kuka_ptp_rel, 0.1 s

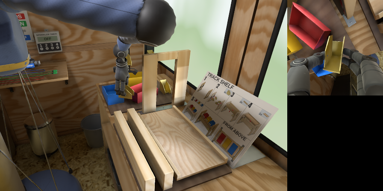R joints 76 46 -102 121 -59 -22 -67, 610 -119 135, 14 25 -96, -69 -67 -27, 42, tips 0 -34 176, 15 31 178, -15 31 178. Torso joints 867. Base. Camera 172 -1077 661, 45 75 -48, 86 -51 0

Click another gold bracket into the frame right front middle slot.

PTP_REL {A1 0.00, A2 -0.70, A3 0.46, A4 0.16, A5 -1.54, A6 -2.12, A7 8.02}
GRIP(27.5)
